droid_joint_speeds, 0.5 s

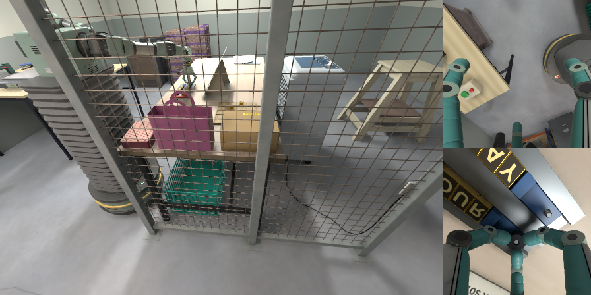R joints 74 47 -89 51 -118 89 141, 577 -471 30, 0 0 -100, 95 30 0, 21, tips 0 -19 132, 15 9 132, -17 9 132. L joints 92 -15 75 97 -45 -132 55, 468 414 270, 0 0 -100, 0 -100 0, 142, tips 0 82 147, 71 -41 147, -71 -41 147. Torso joints 354. Base. Camera -898 -1015 579, 76 16 -63, 17 -98 -5

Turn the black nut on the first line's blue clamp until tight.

[0.03, 0.00, -0.06, -0.01, 0.05, -0.02, -0.64, 0.79, 0.000, -0.025, 0.008, 0.029, 0.015, 0.013, -0.024, 0.021, 0.014, 0.00, 0.00, 0.00, 0.00, 0.00, 0.00, 0.00, 0.00, 0.000, 0.000, 0.000, 0.000, 0.000, 0.000, 0.000, 0.000, 0.000, 0.000, 0.000, 0.000, 0.000]
